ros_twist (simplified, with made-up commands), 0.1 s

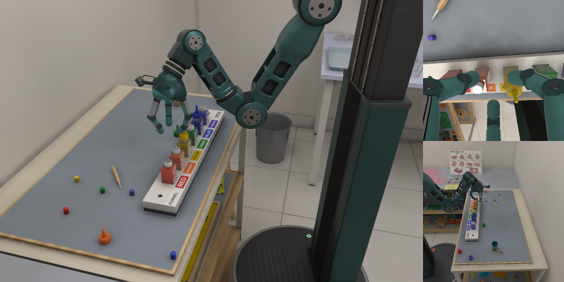R 463 53 154, 5 5 -100, -78 -62 -7, 43, tips 0 -29 153, 26 15 153, -26 15 153. Base. Camera 350 1000 706, 0 -84 -54, -100 1 -1

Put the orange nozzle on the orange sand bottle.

twist: {linear: {x: 0.205, y: 0.187, z: -0.032}, angular: {x: 0.10, y: -0.02, z: 0.15}}
gripper: {position: 0.044}
thumb: {thumb_x: 0.000, thumb_y: 0.000, thumb_z: 0.000}
index: {index_x: 0.000, index_y: 0.000, index_z: 0.000}
middle: {middle_x: 0.000, middle_y: 0.000, middle_z: 0.000}
cmd_vel: {linear: {x: 0.000, y: 0.000}, angular: {z: 0.00}}
